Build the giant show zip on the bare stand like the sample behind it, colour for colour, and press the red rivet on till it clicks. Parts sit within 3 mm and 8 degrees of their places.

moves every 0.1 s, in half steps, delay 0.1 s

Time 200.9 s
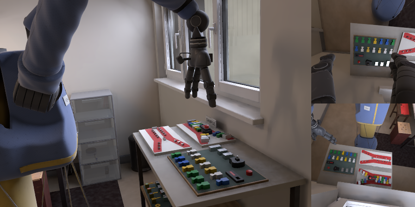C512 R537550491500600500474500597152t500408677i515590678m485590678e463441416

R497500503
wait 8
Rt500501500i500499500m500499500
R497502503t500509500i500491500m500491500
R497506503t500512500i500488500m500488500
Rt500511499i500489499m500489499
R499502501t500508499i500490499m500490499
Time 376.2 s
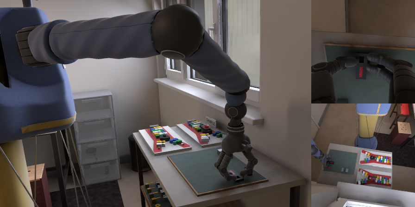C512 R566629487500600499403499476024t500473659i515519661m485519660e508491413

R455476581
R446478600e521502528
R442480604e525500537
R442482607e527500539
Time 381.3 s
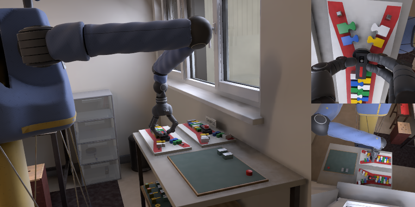C512 R502622604499600499403499476024t500473659i515519661m485519661e535491517

Rt500499499i500502500m500502500
R497500503t500497500i500504500m500504500
R497496503t500494500i500508500m500508500
R499492501t500493501i500512500m500511500
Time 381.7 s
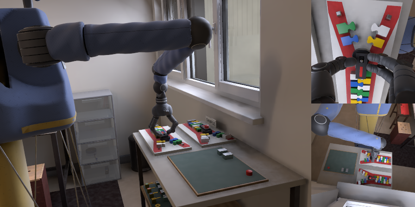C512 R502622604499600499403499476027t500471659i515520661m485521661e535491517

R500484500t500497500
R505478494500504500500i500505499
R530478473500522500500
R556480451500540500500e506490399
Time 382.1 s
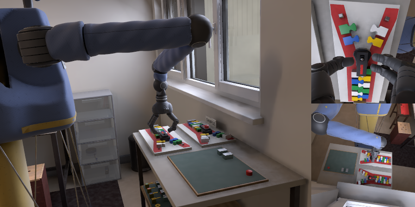C512 R503619603500600499403499477043t500466659i515531661m485531661e536489515

R575488436500552500500e505492380
R584498430500560500500e502502371
R586506427500562500500
R586506427500560500500
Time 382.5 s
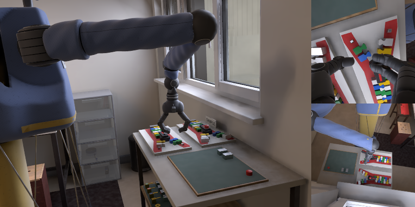C512 R519616590499600500401499514043t500466659i515531660m485531661e537487497

R586508427499560499500
R586512427499560499500e488512396
R585514429499560499500
R585512429500560497500
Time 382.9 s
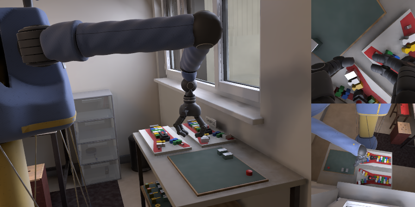C512 R539618574498600500418499557043t500466659i515531660m485531661e535490478

R582516429500558497500
R581516430499556499500
R571516441499550499500
R559516451500542497500
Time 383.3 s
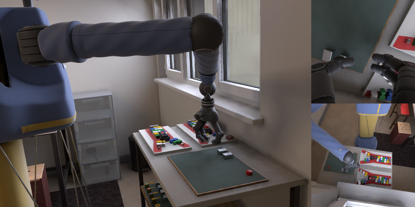C512 R558621558499600500451500587043t500466659i515531660m485531661e533494465

R541512464500530497500e489510459
R523506478500518500500e495502473
R510502493500510500500
R503500500
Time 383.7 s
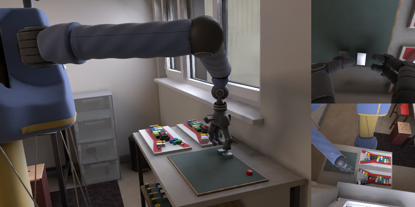C512 R568624549499600500474500597043t500466659i515531660m485531661e532495460

hold
hold
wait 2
R497498503
R496498504
